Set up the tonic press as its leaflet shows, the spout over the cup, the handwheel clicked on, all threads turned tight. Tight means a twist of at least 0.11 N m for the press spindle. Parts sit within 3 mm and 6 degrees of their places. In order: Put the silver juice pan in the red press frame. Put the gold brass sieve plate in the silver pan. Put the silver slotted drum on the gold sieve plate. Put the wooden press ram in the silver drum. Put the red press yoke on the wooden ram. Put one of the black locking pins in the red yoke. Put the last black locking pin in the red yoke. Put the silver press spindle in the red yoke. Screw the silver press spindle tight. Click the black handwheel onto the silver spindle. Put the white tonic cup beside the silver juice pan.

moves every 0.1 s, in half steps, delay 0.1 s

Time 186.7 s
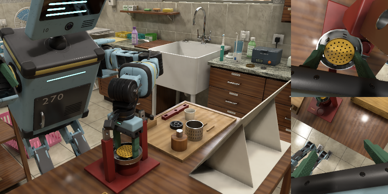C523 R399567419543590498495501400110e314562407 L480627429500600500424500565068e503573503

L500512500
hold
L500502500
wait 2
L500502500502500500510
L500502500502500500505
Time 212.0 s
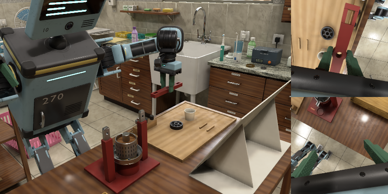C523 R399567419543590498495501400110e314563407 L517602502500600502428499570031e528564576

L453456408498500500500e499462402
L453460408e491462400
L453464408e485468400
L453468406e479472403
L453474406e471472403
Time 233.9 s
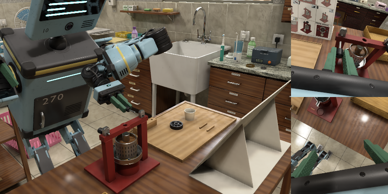C523 R399567419543590498495501400110e314563407 L483600454567535434430501429016e512552519

hold
hold
L500500500
hold
L502500496500500498500
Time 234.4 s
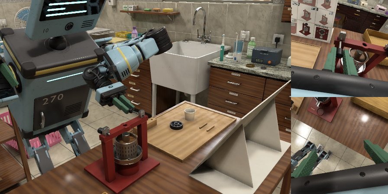C523 R399567419543590498495501400110e314563407 L484600452567534434430500428016e512552519

L502500494502498498500
L504500492
L508500490500500500500
L512500490
L514500490
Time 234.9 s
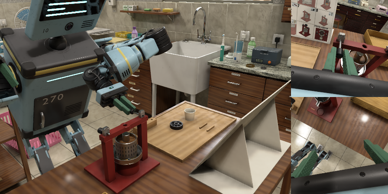C523 R399567419543590498495501400110e314563407 L486600450568534435431501428016e512553519

L514500488
L514500486
L516500485
L516498485e502494506
L510498492
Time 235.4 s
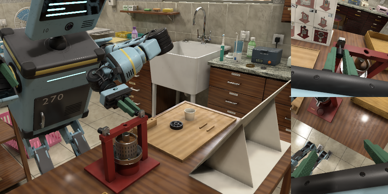C523 R399567419543590498495501400110e314563407 L490600446568534435431501428016e513553521

hold
hold
L500500498
L500500498500500500514
hold
hold
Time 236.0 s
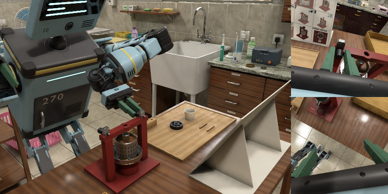C523 R399567419543590498495501400110e314563407 L490600445568534435431501428030e513552521

hold
L498500504
L487502516
L473502533502498504500
L476506545506494514500
L486510551513488524508e511500516
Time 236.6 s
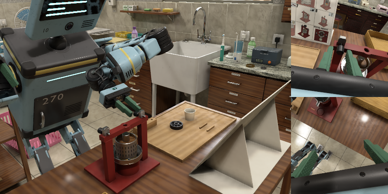C523 R399567419543590498495501400110e314563407 L486600450568537436431500427030e513553521

L498512548515484530500e515492526
L503512542515484532500e511476534
L507512538515486532500e513484538
L507512538515486532500e519498539
L507510538515484532500e521508537
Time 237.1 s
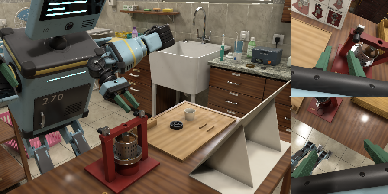C523 R399567419543590498495501400110e314563407 L486604463561563452443493418038e517550530

L507510538517484531500
L505512538517486531500
L505510538515486532500
L505510538515486530500
L505510538515486530500
